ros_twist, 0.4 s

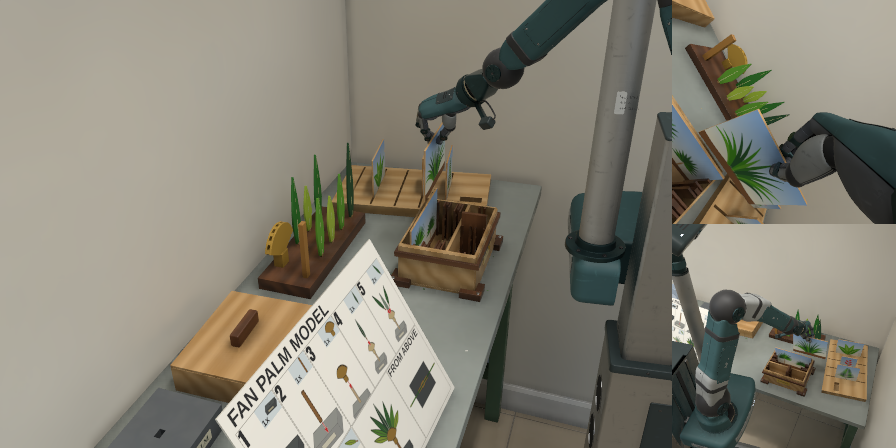R 312 477 254, 42 10 -90, 2 99 12, 1, tips 16 38 124, 21 54 126, 5 54 125. Base. Camera -1041 298 833, 83 25 -50, 26 -96 -5

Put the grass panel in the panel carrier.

twist: {linear: {x: 0.000, y: 0.000, z: 0.000}, angular: {x: 0.00, y: 0.00, z: 0.00}}
gripper: {position: 0.000}
thumb: {thumb_x: 0.000, thumb_y: 0.000, thumb_z: 0.000}
index: {index_x: 0.000, index_y: 0.000, index_z: 0.000}
middle: {middle_x: 0.000, middle_y: 0.000, middle_z: 0.000}
cmd_vel: {linear: {x: -0.166, y: -0.001}, angular: {z: 0.016}}
